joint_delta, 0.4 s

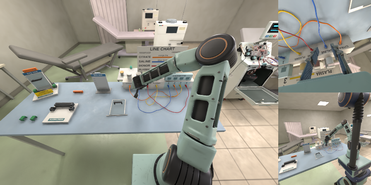R joints 28 46 59 119 68 -44 -74, 607 138 117, 65 1 -76, -1 100 1, 51. Torso joints 385. Base. Camera 1 135 673, 70 0 -71, 0 -100 0

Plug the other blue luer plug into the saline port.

R531441541572524497532499 B500500500
